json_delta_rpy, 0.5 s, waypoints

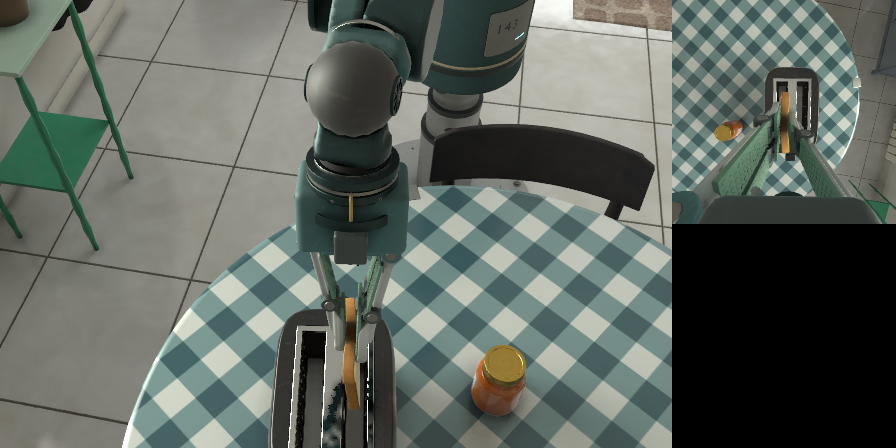R 701 -803 329, 20 -15 -97, -59 -81 0, 11. Camera 1061 -1045 1081, -52 33 -79, 55 83 -2

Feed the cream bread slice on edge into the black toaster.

{"arm": {"position": {"x": 4.5, "y": -0.8, "z": -0.5}, "rotation": {"roll": -0.3, "pitch": -0.5, "yaw": 0.3}}}
